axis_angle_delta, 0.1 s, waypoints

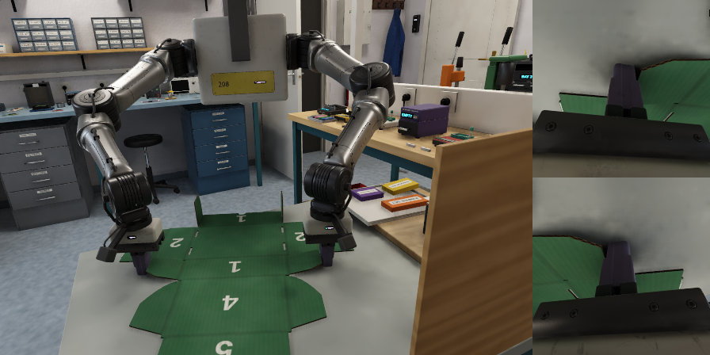R 627 -214 12, -1 0 -100, 0 -100 0, 0. L 630 184 12, 0 0 -100, 0 -100 0, 0. Camera 1248 67 429, -94 -1 -34, 1 100 -5

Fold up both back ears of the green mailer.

right position: 0.1 0.5 0.2; rotation: -0.59 -0.47 0.65 0.4
left position: 0.0 -0.3 0.1; rotation: 0.18 -0.05 0.98 0.6; gripper: 0.0
